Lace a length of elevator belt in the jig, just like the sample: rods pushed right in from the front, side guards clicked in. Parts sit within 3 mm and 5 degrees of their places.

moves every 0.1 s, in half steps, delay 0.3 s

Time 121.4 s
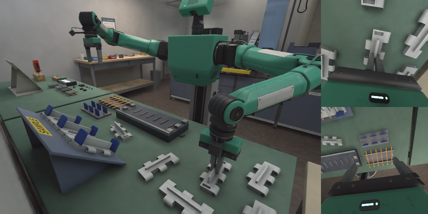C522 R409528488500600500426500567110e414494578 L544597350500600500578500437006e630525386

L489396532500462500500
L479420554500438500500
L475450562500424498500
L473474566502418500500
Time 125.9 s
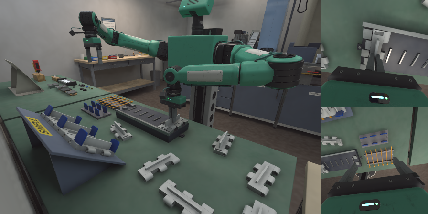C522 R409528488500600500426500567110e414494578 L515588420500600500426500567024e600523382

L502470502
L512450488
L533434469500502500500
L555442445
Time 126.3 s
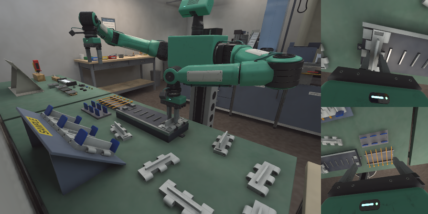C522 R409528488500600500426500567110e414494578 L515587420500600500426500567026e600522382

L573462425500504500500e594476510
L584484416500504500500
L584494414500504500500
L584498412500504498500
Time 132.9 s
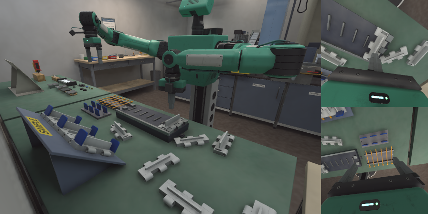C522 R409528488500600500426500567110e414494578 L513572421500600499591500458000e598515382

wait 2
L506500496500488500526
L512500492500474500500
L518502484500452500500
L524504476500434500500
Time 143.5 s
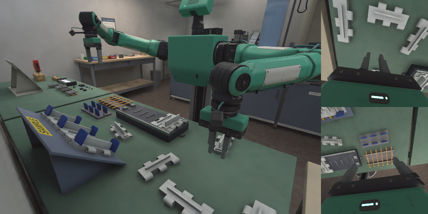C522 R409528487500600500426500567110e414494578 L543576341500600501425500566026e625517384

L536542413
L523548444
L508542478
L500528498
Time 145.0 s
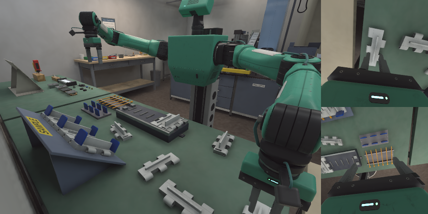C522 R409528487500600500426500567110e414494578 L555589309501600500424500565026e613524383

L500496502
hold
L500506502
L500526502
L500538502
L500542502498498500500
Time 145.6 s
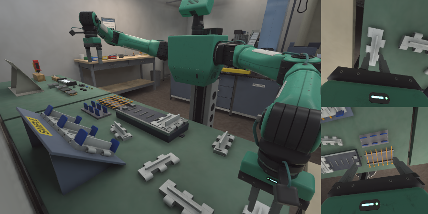C522 R409528487500600500426500567110e414494578 L555589310501600500424500565026e613524383

L502532502
hold
hold
L500496502500500500474
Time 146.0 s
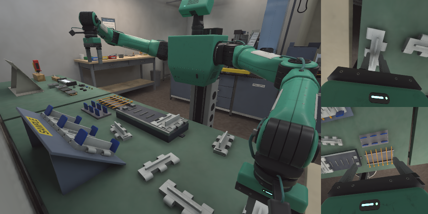C522 R409528487500600500426500567110e414494578 L555598310501600500424501565026e612527383

hold
hold
hold
hold
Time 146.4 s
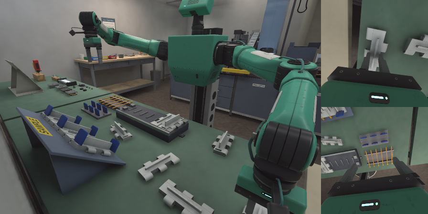C522 R409528487500600500426500567110e414494578 L555598310501600500424501565006e612528383

hold
L502478504
L502454504e500474498
L498422508500504502500
L494396516500512502500
L481400546500532500500
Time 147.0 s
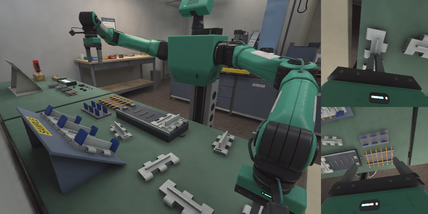C522 R409528487500600500426500567110e414494578 L555595310501600500424501565005e613525383

L467420577500552498500
L456450599500566498500
L452472607502574500500
L450486611502580500500
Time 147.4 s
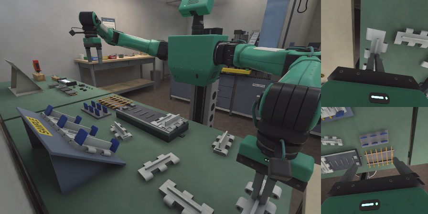C522 R409528487500600500426500567110e414493578 L552576316500600499436501577005e620517383

L450494613502580500500
L450498615502580500500
L450498613502580500500e486498498
L448498615502580500500e478496496
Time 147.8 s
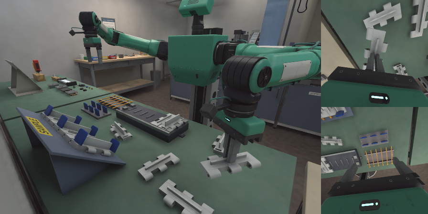C522 R409528487500600500426500567110e414493578 L542571339501600499487501599005e624516384

L448500613502578500500e470500493
L448500615502580500500e462502493
L448500615500582500500e456500493
L450500613500580500500e450500493
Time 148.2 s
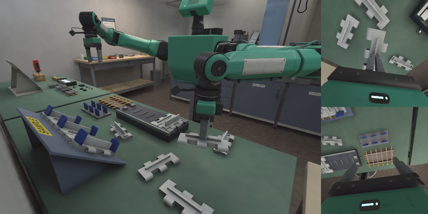C522 R409528488500600500426500567110e414493578 L531570363500600499545501589005e622515384

L450496613502580500500
L450496611502578500500
L450500611502578500500
L452500611500578500500
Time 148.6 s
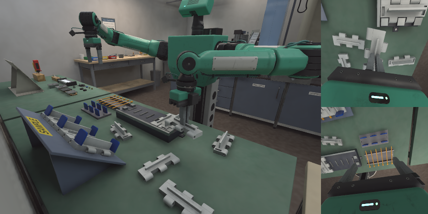C522 R409528488500600500426500567110e414494578 L519571388500600498588501547005e611515382

L452500611500578500500e414496504
L452502609500578500500
L452506607502576500500
L458526595502566500500
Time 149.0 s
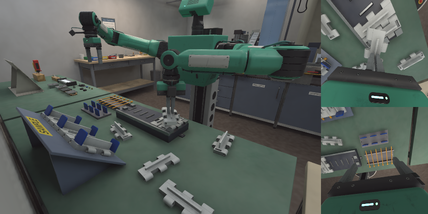C522 R409528488500600500426500567110e414494578 L508571412500600499599500489005e594515382

L469546575500554500500
L483550544500532502500
L496544514
L504524500
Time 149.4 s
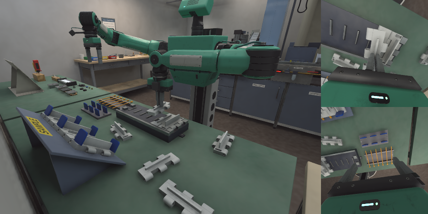C522 R409528488500600500426500567110e414494578 L498575434500600499580499440005e576518386

hold
hold
hold
hold
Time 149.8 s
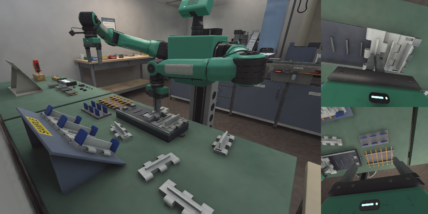C522 R409528488500600500426500567110e414494578 L497583438499600499574500433005e575522386

L502498498
L504498496
hold
hold
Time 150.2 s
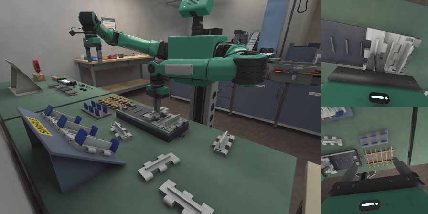C522 R409528488500600500426500567110e414494578 L497583438499600499574500433005e575522386

L502498500
hold
hold
hold
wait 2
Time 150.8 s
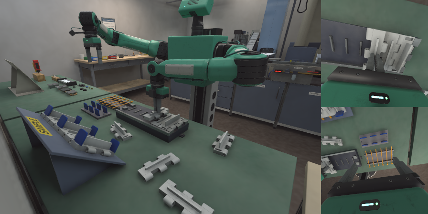C522 R409528488500600500426500567110e414494578 L497583437499600499574500433005e575522386

hold
L502506500
L500514500502500498500
L500518500
L502518500
L502516502
L502514502
hold
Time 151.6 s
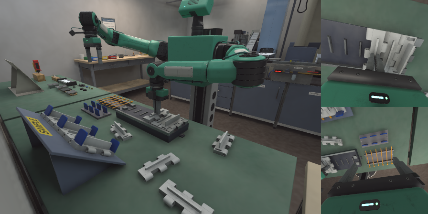C522 R409528488500600500426500567110e414494578 L497587437501600500574500433005e575524386

hold
hold
L502500500500500500521
hold
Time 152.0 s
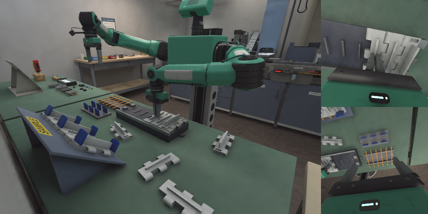C522 R409528488500600500426500567110e414494578 L497589437500600500574500433005e574525387

hold
hold
L504490500
L504474500
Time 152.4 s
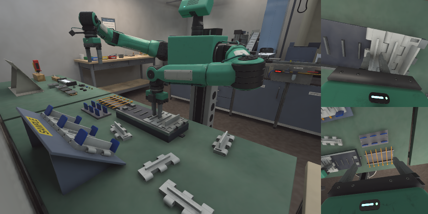C522 R409528488500600500426500567110e414494578 L496589437500600500574500433026e574525387

L518454490
L544440475500498500500e550460485
L571446459500496500500e578464481
L589464448500496500500
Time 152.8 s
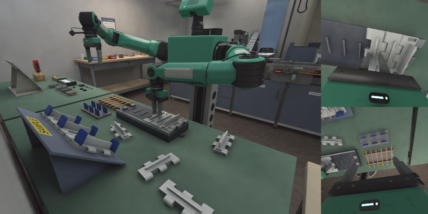C522 R408528488500600500426500567110e414494578 L498584436500600500574500433026e576522386

L597482442500496500500
L597490442500494500500
L599496442500494498500
L601500440500496498500
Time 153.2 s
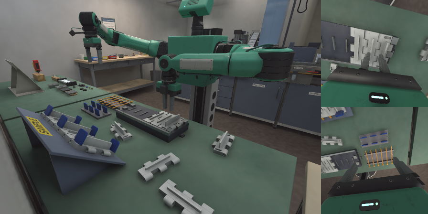C522 R409528488500600500426500567110e414494578 L515576425500600500576500435026e598517382

L601500440500496500500e624496520
L599500442500494500500e619496530
L599502442e613498536
L599508442500496498500
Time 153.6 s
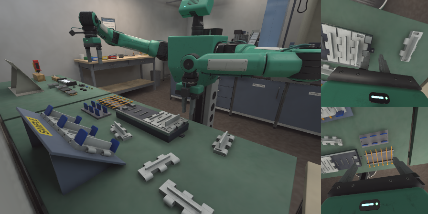C522 R409528488500600500426500567110e414494578 L537576412500600500578500438026e626517385

L593516444500494500500
L587532448
L565540463498496500500
L534540483498498498500
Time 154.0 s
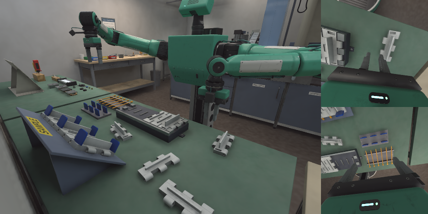C522 R409528488500600500426500567110e414494578 L558578399500600500581500441026e651518394

L510532494
L500518500
L500506502
hold
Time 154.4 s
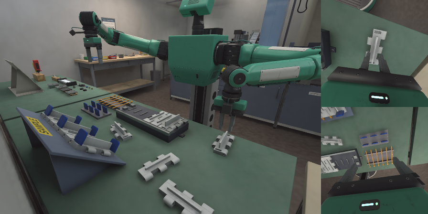C522 R409528487500600500426500567110e414494578 L567586393500600500582500442026e659519399

hold
hold
hold
hold
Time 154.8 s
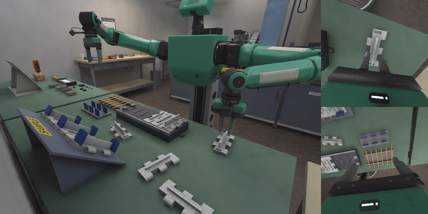C522 R409528487500600500426500567110e414494578 L567587393500600500582499442026e659519399

hold
L500498504
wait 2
L500498502
hold
L500500502
L500508502
L502520502
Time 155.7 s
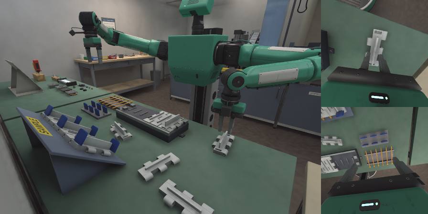C522 R409528487500600500426500567110e414494578 L567587393500600500582499442026e659519399

L502530500
L500536500
L500534500
L500524500500500502500
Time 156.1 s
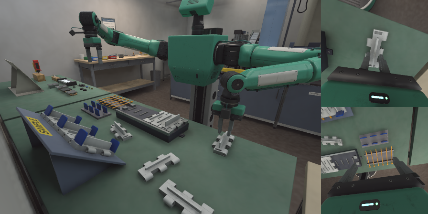C522 R409528488500600500426500567110e414494578 L567591393500600500582499442026e659520398

L500512502
hold
hold
L500498502500500500474
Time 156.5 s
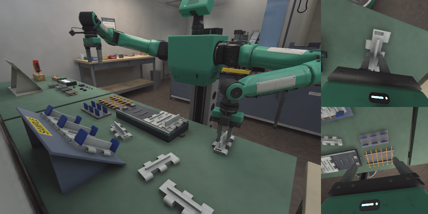C522 R409528487500600500426500567110e414494578 L567597393500600500582500442026e658522398

hold
hold
hold
hold
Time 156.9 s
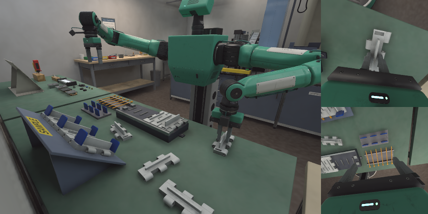C522 R409528487500600500426500567110e414494578 L566597393500600500582500442006e658522398

hold
L502478502
L502454502500498500500
L498422504500496500500
Re500500498 L490402508500488500500e496476496
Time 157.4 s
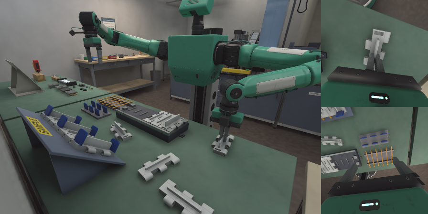C522 R409528487500600500426500567110e414494578 L567596393500600500582500442006e658522398

L468402521500466500500
L445420537500442500500
L431448545500426498500
L427472549500420500500
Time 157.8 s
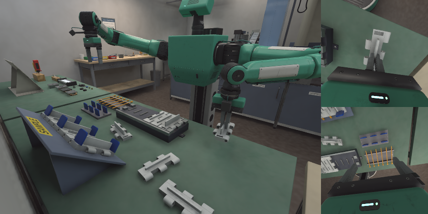C522 R409528488500600500426500567110e414493578 L563577395499600500589501454005e657517397

L427488551500418500500e415492460
L427496551500416502500e409490466
L425498551500418502500
L427498549500418500500
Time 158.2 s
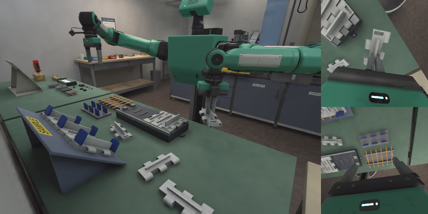C522 R409528487500600500426500567110e414493578 L548570405500600499599500510005e639515389

L425496549500416500500
L427498549500418502500
L427498551500418502500e400492492
L429498549500418502500
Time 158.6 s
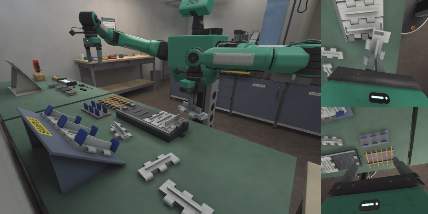C522 R409528487500600500426500567110e414493578 L531570416500600499574500567005e618514383

L429498549498418500500
L427498549500418500500
L425498549500416502500
L427500549500416502500
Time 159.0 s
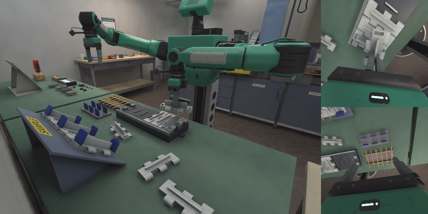C522 R409528488500600500426500567110e414494578 L515570427500600499521501598005e596513382

L429502549500418502500
L429508549500420502500e411500526
L437528543500428502500
L449548533500442502500
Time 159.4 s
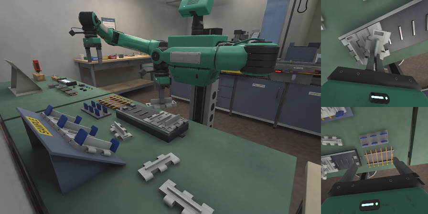C522 R409528488500600500426500567110e414494578 L498570438500600499460501591005e575514386

L476552518500468500500
L496542506500488500500
L504524500
hold
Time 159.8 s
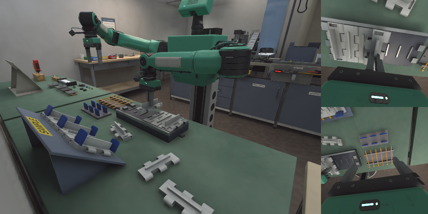C522 R408528488500600500426500567110e414493578 L487579445500600499426501567005e562518391

hold
hold
hold
L504498500
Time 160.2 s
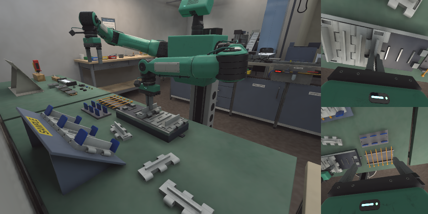C522 R409528488500600500426500567110e414493578 L487582445500600499425501566006e562519391

L506498498
hold
hold
hold
hold
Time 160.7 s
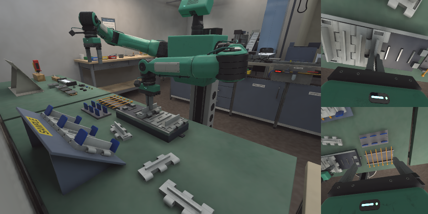C522 R409528488500600500426500567110e414493578 L487582445500600499425501566005e562519391

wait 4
L504504502500502502500
L504512502
L502516502
L502516502
L502516500
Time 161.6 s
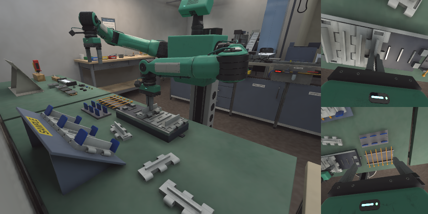C522 R409528488500600500426500567110e414493578 L487584445500600499426500567005e563520391

L504514500
hold
hold
L502502500
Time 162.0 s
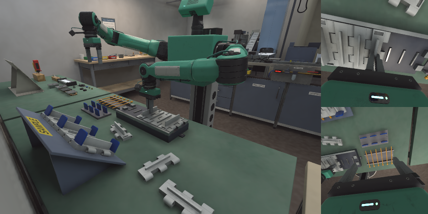C522 R409528488500600500426500567110e414493578 L487588445499600499426500567006e562523391

hold
L502498500
hold
hold
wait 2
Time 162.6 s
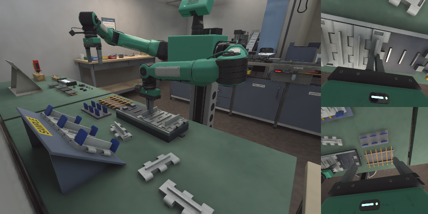C522 R408528488500600500426500567110e414493578 L487588445499600499426500567005e562523391

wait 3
L502498500500500500521
L502500500
hold
L504502500
hold
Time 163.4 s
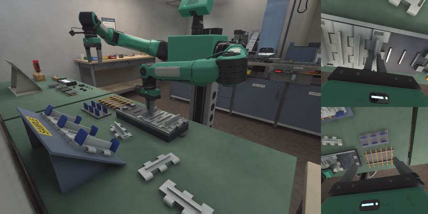C522 R409528488500600500426500567110e414493578 L487588445500600499426500567027e562523391

L504488500
L502468500
L506448484500508502500
L515434456500518502500
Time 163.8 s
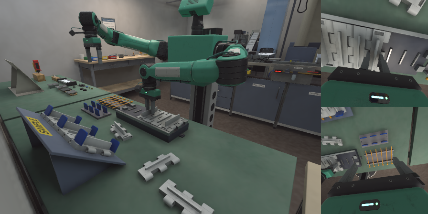C522 R409528488500600500426500567110e414493578 L487587445500600499426500567026e563522391

L521444424500528500500
L528466399500538500500
L530484387500544500500
L530494385500544500500
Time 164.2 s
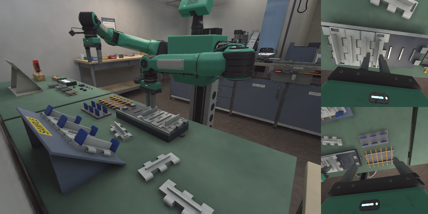C522 R409528488500600500426500567110e414493578 L489576436499600499435500576026e570516388

L530498385500544500500
L528498387498544500500
L530498383498544500500e548498493
L530498387498544500500e542498495
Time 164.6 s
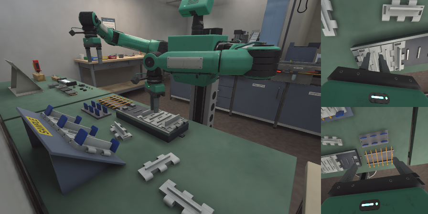C522 R409528488500600500426500567110e414493578 L495574411499600500463500593026e585516384

Re500498496 L530498385498544500500e534498497
L530500385500544500500e526498498
L528498385500544500500e514504498
L528496385498546500500e510502500
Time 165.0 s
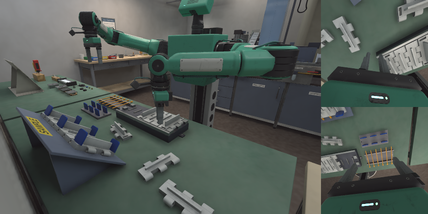C522 R409528488500600500426500567110e414493579 L501574385499600499495501600026e595515382

L528498389498546500500
L528500387498544500500
L528502385498544500500
L528512387498544500500
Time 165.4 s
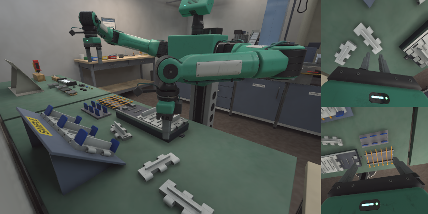C522 R409528488500600500426500567110e414493579 L507574360500600500529500596026e599515382

L526528394498542500500
L522548408498536500500
L515554436498526500500
L509548470498512500500
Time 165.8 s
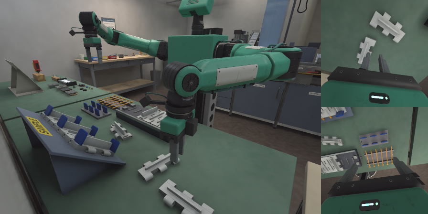C522 R409528488500600500426500567110e414493579 L513577335500600500558500582026e594518382

L502534494498504500500
L500518502
L500506502
hold
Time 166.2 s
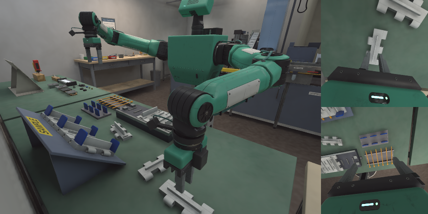C522 R409528487500600500426500567110e414493579 L515587326500600500567500574026e589523383

hold
hold
hold
hold
